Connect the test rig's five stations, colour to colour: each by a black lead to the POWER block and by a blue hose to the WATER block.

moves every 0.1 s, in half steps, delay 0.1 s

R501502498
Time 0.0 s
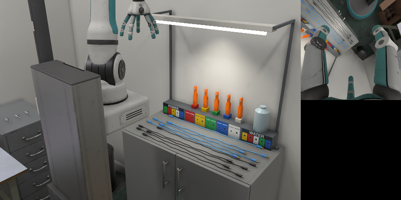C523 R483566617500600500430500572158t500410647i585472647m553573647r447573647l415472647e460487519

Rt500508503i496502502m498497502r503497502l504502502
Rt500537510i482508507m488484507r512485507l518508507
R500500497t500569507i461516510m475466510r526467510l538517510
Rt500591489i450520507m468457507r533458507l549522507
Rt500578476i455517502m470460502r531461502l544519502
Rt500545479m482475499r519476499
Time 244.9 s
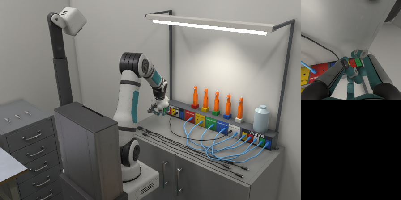C523 R505696667500589546499454589039t500528600i513495646m516522608r484522608l486495646e477587556

R453508472497442500500
R453508472497442500500
R454510471498442499500
R456510472498442499500
R457508473498448499500
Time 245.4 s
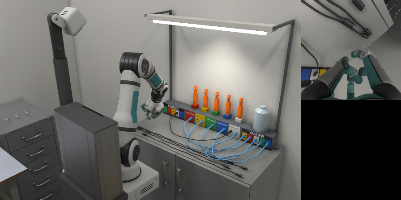C523 R491698659477590537451457576039t500528600i513495646m516522608r484522608l486495646e477587555

R464508478500456500500
R471506482500466500500
R480504486500476500500
R489502491499486502500
R497502497499494502500
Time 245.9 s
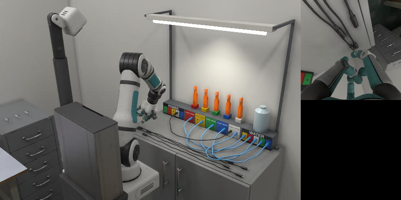C523 R481700653465590525425457551039t500528600i513495646m516522608r484522608l486495646e477587557

hold
hold
R500504497
R497522500501498498500
R495540503
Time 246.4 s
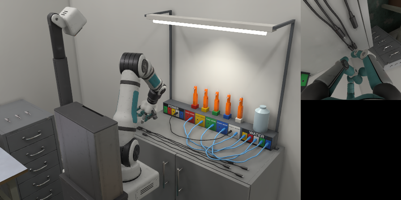C523 R481701653465590524425457550039t500528600i513495646m516522608r484522608l486495646e477588558

R495542503500498500500
R499532502500498500500
R500522500
R502514501
R505508504
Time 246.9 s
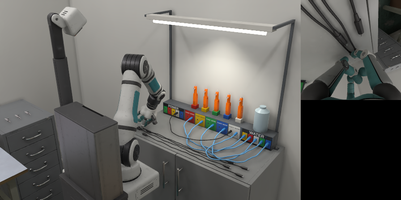C523 R480710654465591523424458549039t500528600i513495646m516522608r484522608l486495646e478591563

R507502508
R508502509
R508504509
R505506504i500500501
R498508499
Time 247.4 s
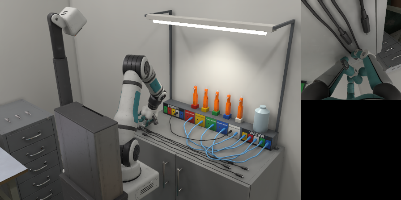C523 R482710656465591523424458549039t500528600i513496646m516522608r484522608l486495646e479592564

R497510497500500500500i501500501
R497514497
Ri502499501l500501501
Ri503496502l500500502
Ri503494502l500499503
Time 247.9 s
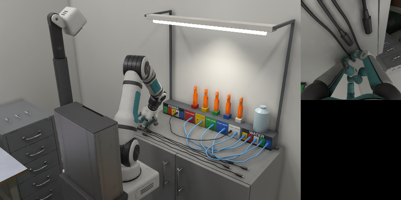C523 R481712656465591523424458549039t500528600i513498646m516522608r484522608l487496646e479593565

Ri504492502l498498503
Ri505491503l496496503
Ri505490503l494495503
Ri505489503l492493503
hold
Ri486505494l514504491
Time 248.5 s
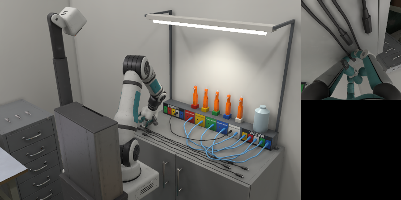C523 R481711656465591524424458549039t500528600i513495646m516522608r484522608l488496647e479592565

Ri480508486l520507486
hold
Ri486502490l514503490
Ri487499492l513500492
Ri488498493
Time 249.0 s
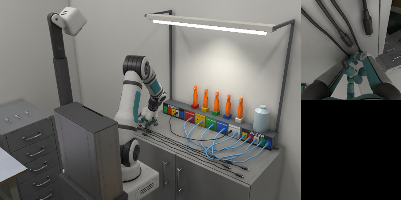C523 R481712656465591523424458549039t500528600i507501642m516522608r484522608l493501643e479593566

Ri488499493
hold
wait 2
R496482502
R488464508
R472464529
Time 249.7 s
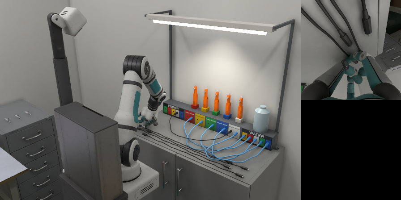C523 R481711656465591523424458549039t500528600i506499643m516522608r484522608l494499643e479592565

R456476552500502500500
R444488566500504500500
R441494570500504500500
R439496572
R441496573502504501500
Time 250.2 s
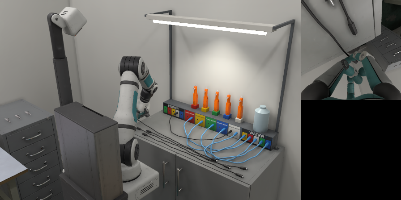C523 R469705671466591523425458551039t500528600i506499643m516522608r484522608l494499643e474595571

R439494572
R441494570502504501500
R441496570
R439496572500504500500
R441494573501504498500
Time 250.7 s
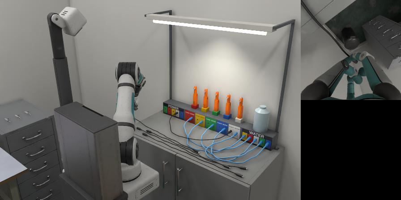C523 R452703692466591524426458553039t500528600i506499643m516522608r484522608l494499643e468606583

R445492571503506500500
R459486567502514501500
R478480559500520500500
R498476544500524500500
R513474531501526498500
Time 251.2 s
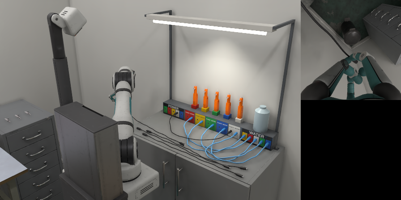C523 R439700711469591527432459561039t500528600i506499643m516522608r484522608l494499643e462621595

R522474523501528498500
R526476516500528500500
R536480506500532500500
R546486494500536500500
R557494474498542499500
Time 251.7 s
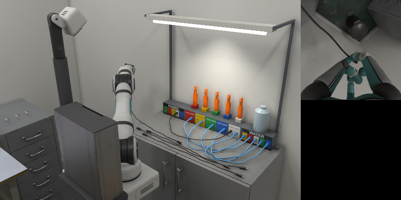C523 R446693718478592534451460577039t500528600i506499643m516522608r484522608l494499643e462622596

R565502460497544497500
R570504454498546499500
R572506453498546499500
R570504454498546499500
R570504454496546499500
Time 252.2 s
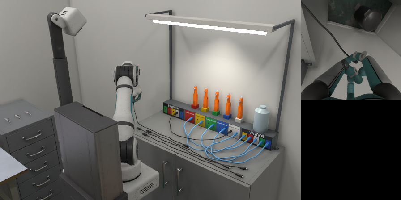C523 R465693708494592538487461591039t500528600i506499643m516522608r484522608l494499643e466609586

R570506454496546499500
R569508456497546500500
R567510459497546500500
R566514463497546500500
R562518468497546500500
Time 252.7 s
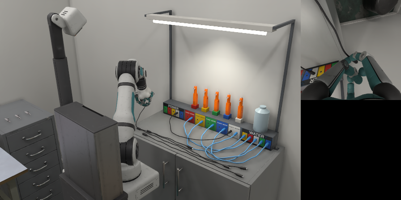C523 R486696695512593534532464588039t500528600i506499643m516522608r484522608l494499643e470602579

R561522472497546500500
R561526485497538500500
R562528499500530500500
R551524510500518500500
R534518512500508500500
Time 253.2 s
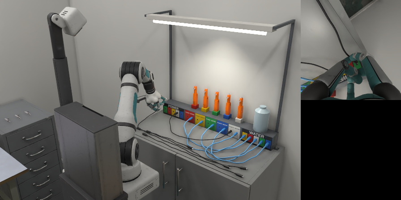C523 R502701691522594527560466572039t500528600i506499643m516522608r484522608l494499643e474604581

R517510508500504500500
hold
hold
hold
hold
hold
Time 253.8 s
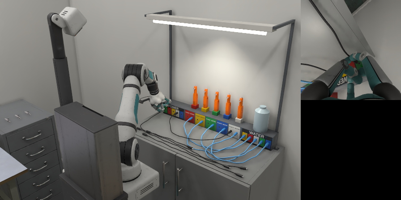C523 R507704693523594525563466570039t500528600i506499643m516522608r484522608l494499643e476608584

hold
R500498497
hold
hold
hold
R503502503497500503500
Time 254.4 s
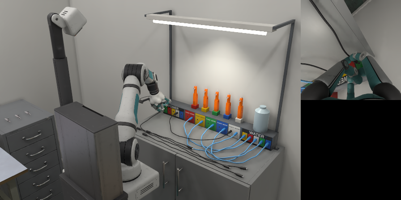C523 R507704693523594525563466570039t500528600i506499643m516522608r484522608l494499643e476607584

R507502508493500505500
R507502508
R506500505
R506500502
R506500502
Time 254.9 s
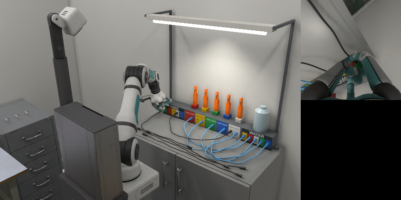C523 R508704695521595523564470571039t500528600i506499643m516522608r484522608l494499643e477611586

R505498504504500498500
R505498504507500495500
hold
hold
hold
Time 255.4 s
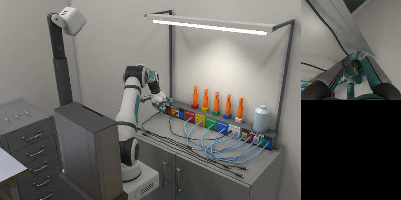C523 R509704696522594525563467570039t500528600i506497643m516522608r484522608l494497643e477610586

R503498503505500497500
R505498504508500493500
R506496505508500493500
R508498506507500495500
R506498505505500497500
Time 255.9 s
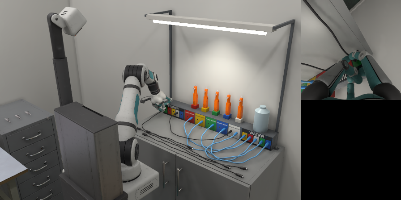C523 R509703697526592528562462569039t500528600i507494644m516522608r484522608l493495644e476609585

R505498504
hold
hold
R506498505504498498500
R508498506505498497500
hold
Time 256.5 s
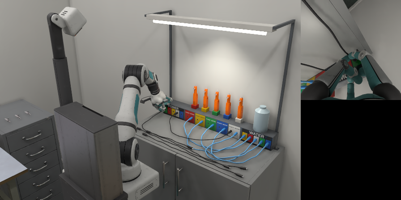C523 R510703697527592530561460568039t500528600i507493644m516522608r484522608l493493644e476609585

hold
R503500503
R501502498
R498502496
R497502495501500498500
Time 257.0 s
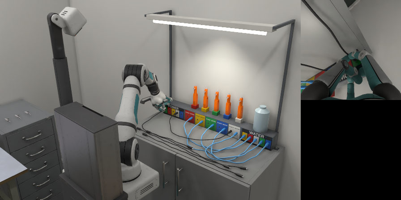C523 R509704697528591531561458568039t500528600i507495644m516522608r484522608l493495644e476608584

R498502496i488504492l512504492
hold
hold
Ri512496501l488496501
Ri511497500l489497500
Ri511497500l489497500
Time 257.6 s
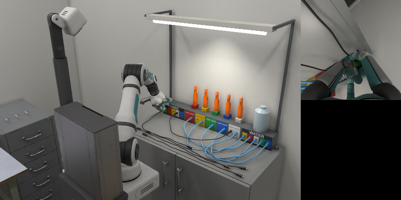C523 R509704696528591531560458568039t500528600i507496643m516522608r484522608l493496643e476608584

Ri506499503l494499503
Ri500501503l500501503
Ri497502503l503502503
Ri496502501
hold
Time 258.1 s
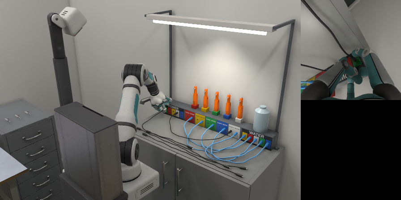C523 R509704696528591532560458568039t500528600i517494646m516522608r484522608l483494646e476608584

hold
R502504501504500498500l501500500
R505508504507500495500
R503506503
hold
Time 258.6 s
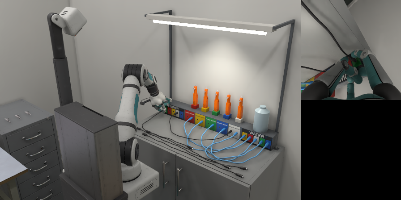C523 R510705697530589534559455567039t500528600i514495646m516522608r484522608l486495647e475608584

hold
hold
R501502498
R501504498
hold
hold
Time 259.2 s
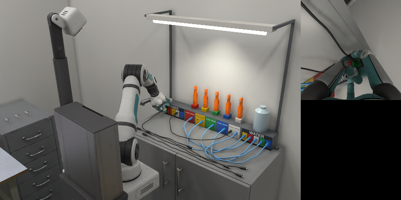C523 R510705698530589534559455566039t500528600i514495646m516522608r484522608l486495647e475608584

hold
Ri481506489l519506488
R500500497i478507485l522507485
Ri478507484l521507484
Ri478506484l521506484
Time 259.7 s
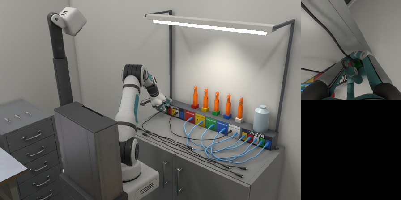C523 R510706697530589534559455567039t500528600i511497645m516522608r484522608l490497645e475608584

Ri479505483l521507483
hold
hold
Rl521505484
hold
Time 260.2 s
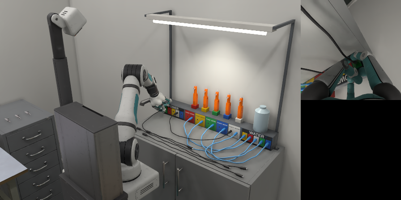C523 R509705697530589534559455567039t500528600i509499643m516522608r484522608l492498643e475608584

hold
R507500503503500497500
R512502504
R514500508505500497500
R516498513508500496500
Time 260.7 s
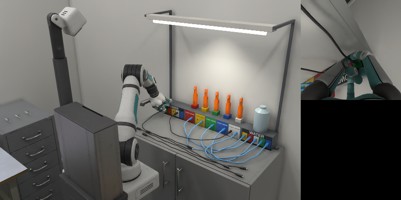C523 R510706697531589534559454566039t500528600i509497643m516522608r484522608l492496643e475608584

R514494514507500495500
R516492515507500495500
R519492518507500495500
R522494518507500495500
R517496514505500497500
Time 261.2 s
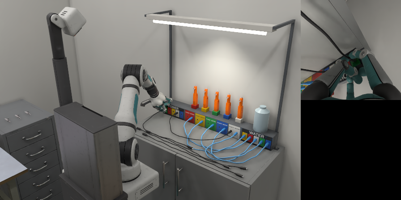C523 R511705699535586538557448564037t500528600i509492643m516522608r484519606l492492643e475608584

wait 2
R517496514
hold
R511498509
R507502503
R504504498
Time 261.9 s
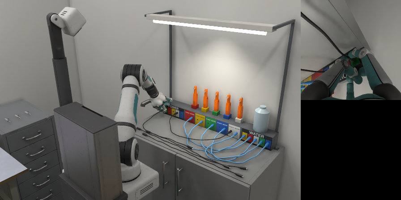C523 R512705699536585539557447563037t500528600i509491643m516522608r484519606l492491643e475608584

R501506496
hold
R504500501i479506484l521506484
hold
Ri479505484
Ri496501496l503501496
Ri511496500l489497500
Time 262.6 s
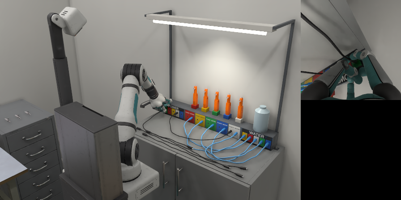C523 R511706698536585539556447563039t500528600i509497642m516522608r484522608l492497643e475607584

hold
Ri511497499l489497500
Ri506499501l494498501
Ri500501501l500500501
Ri497501502l503501501
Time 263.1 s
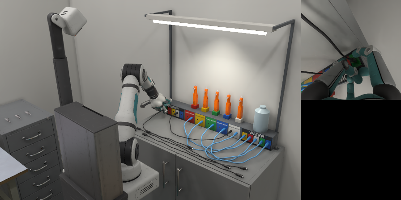C523 R511706698536584540556446563038t500528600i520493641m516522608r484521607l481493642e475607584

Ri496501501l504501501
hold
hold
R496478489499500502500l501500500
R490456477496504505500
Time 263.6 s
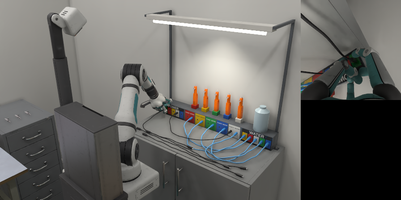C523 R511706698536585540556447563038t500528600i517495643m516522608r484521608l484494644e474606583

R494450447495516506500i499500501l501501501
R504458418495530506500i498501502l502501502
R515470399495544506500i497501503l502501502
R528486389495554506500
R536498388496558505500l501501501
